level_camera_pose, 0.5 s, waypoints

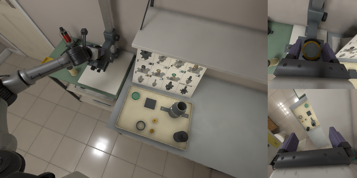R 144 107 308, -12 99 12, 61 -2 79, 94. L -213 568 504, 27 59 76, 94 0 -34, 63. Base. Head 24 66. Camera 817, 0 91 41, 100 0 0
R536527327488599512561498579094 L447642376527559576594500466063 B500500500 E500500

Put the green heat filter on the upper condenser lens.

L446639374527559576594500466068
